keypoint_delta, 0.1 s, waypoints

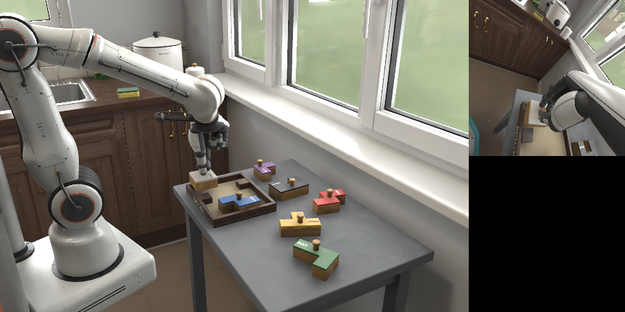R -105 517 1112, 0 100 5, -4 -5 100, 6, tips 22 50 176, 33 80 178, 9 75 177, -14 60 80, -31 59 73. Camera 616, -1 40 92, 100 3 0

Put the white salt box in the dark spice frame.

R504503503499499502499500490t500513496i498493498m499494497r500500500l501500500
